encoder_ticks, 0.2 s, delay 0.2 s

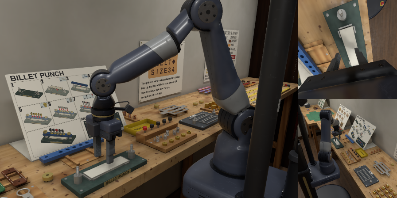R joints -55 32 89 0 59 -36, 315 363 52, 0 1 -100, -100 -1 0, 48. Torso joints 451. Base. Camera -239 779 413, 65 -72 -26, -74 -68 3
1426,2410,3056,2052,2723,1638,48,451,0,0,2048

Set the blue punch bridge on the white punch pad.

1522,2489,2898,2052,2803,1536,45,451,0,0,2048
